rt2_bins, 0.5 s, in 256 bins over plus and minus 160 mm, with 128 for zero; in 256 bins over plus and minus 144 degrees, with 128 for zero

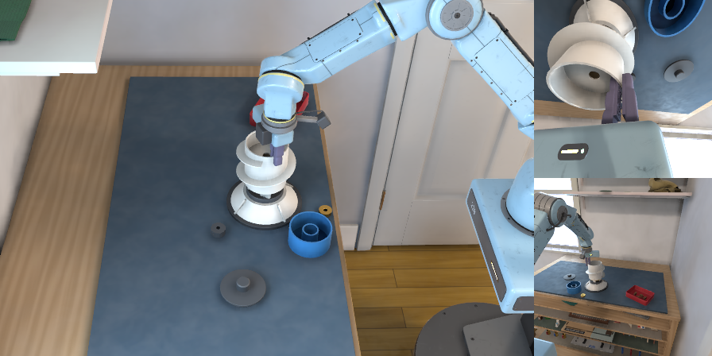R 637 -31 183, 0 0 -100, -41 91 0, 3. Base. Camera 732 1052 1158, -5 -72 -69, -100 4 4

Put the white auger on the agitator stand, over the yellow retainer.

0 128 128 111 128 128 128 255 128 128 128
